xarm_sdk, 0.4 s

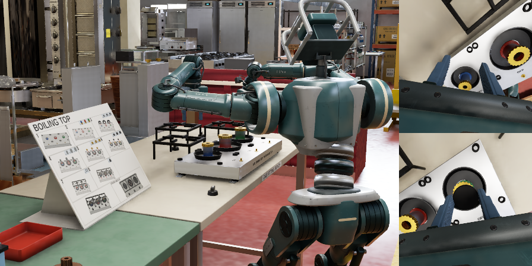R 539 103 983, 25 15 -96, 55 -83 1, 45. L 385 363 1012, 0 1 -100, 0 -100 -1, 55. Base. Camera -1756 911 1362, 95 -26 -18, -26 -97 0
right.set_servo_cartesian([539.2, 102.5, 983.2, 179.6, -16.9, 33.6])
right.set_gripper_position(351)
left.set_servo_cartesian([384.8, 362.8, 1012.2, -179.6, 0.0, 0.3])
left.set_gripper_position(426)
base.move(0.0, 0.0, 0.0)

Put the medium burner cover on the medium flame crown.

right.set_servo_cartesian([537.6, 109.3, 973.5, 179.9, -17.3, 35.2])
right.set_gripper_position(274)
left.set_servo_cartesian([384.7, 362.8, 1012.3, -179.6, 0.0, 0.3])
